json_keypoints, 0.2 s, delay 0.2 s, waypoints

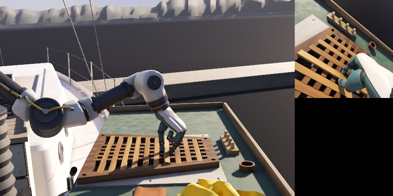R 493 -543 37, -18 22 -96, 72 -64 -28, 5, tips 15 33 125, 16 59 126, 7 45 63, -10 42 57, -22 42 52. Base. Camera -241 -1393 448, 60 77 -21, 78 -62 -5
{"arm": {"points": [514.4, -569.4, 152.6, 484.1, -535.3, 40.9, 501.8, -551.0, 34.0], "thumb": [14.6, 32.6, 124.6], "index": [15.7, 59.1, 125.5], "middle": [6.8, 45.4, 63.4], "ring": [-10.1, 42.3, 56.7], "little": [-21.8, 41.8, 51.7]}, "base": [0.0, 0.0, 0.000]}

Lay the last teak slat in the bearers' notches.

{"arm": {"points": [502.8, -561.2, 153.8, 485.6, -538.9, 36.7, 500.5, -551.9, 33.8], "thumb": [15.6, 41.4, 122.3], "index": [16.6, 52.8, 123.6], "middle": [6.8, 45.3, 63.2], "ring": [-9.7, 41.1, 57.8], "little": [-21.4, 41.8, 51.8]}, "base": [0.0, -0.1, 0.000]}
